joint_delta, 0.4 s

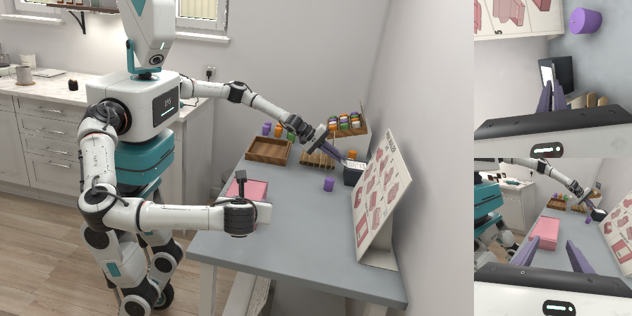R joints 59 56 -51 71 -44 90 -83, 492 -233 1035, -8 91 -40, 100 9 0, 70. L joints 81 46 -96 66 -137 24 -35, 778 373 952, 86 0 -50, -50 -2 -86, 6. Torso joints 373. Base. Camera 623 -1055 1554, -19 89 -42, 97 24 7

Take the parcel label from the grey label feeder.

L528499491498545511464494 B500500500
